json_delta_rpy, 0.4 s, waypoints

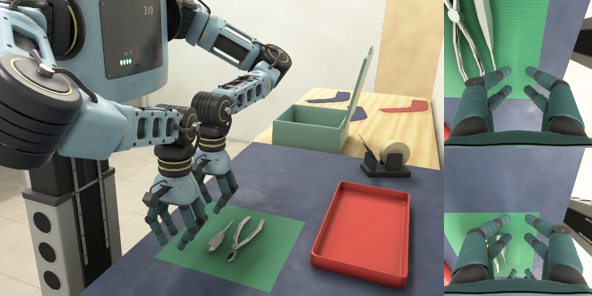R 274 -124 58, 0 -1 -100, -100 -1 0, 21, tips 19 -19 131, 19 19 131, -19 19 131, -19 -19 131. L 267 44 45, 1 0 -100, -100 -1 -1, 21, tips 19 19 131, 19 -18 131, -19 -18 131, -19 18 131. Base. Camera 623 -688 485, -39 85 -35, 91 42 1

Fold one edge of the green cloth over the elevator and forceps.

{"right": {"position": {"x": -25.5, "y": 39.3, "z": -12.1}, "rotation": {"roll": 0.4, "pitch": 0.1, "yaw": 0.0}, "thumb": {"thumb_x": 0.0, "thumb_y": 0.4, "thumb_z": 0.1}, "index": {"index_x": 0.0, "index_y": 0.3, "index_z": 0.1}, "middle": {"middle_x": 0.0, "middle_y": 0.3, "middle_z": 0.1}, "ring": {"ring_x": 0.0, "ring_y": 0.3, "ring_z": 0.1}}, "left": {"position": {"x": -19.9, "y": 32.2, "z": -0.4}, "rotation": {"roll": 0.5, "pitch": 0.5, "yaw": 0.5}, "thumb": {"thumb_x": -0.1, "thumb_y": -0.4, "thumb_z": -0.6}, "index": {"index_x": 0.0, "index_y": -0.2, "index_z": -0.6}, "middle": {"middle_x": 0.0, "middle_y": 0.0, "middle_z": -0.3}, "ring": {"ring_x": 0.0, "ring_y": 0.8, "ring_z": 0.2}}, "base": {"forward": -0.2, "left": 0.1, "turn_left": 0.0}}
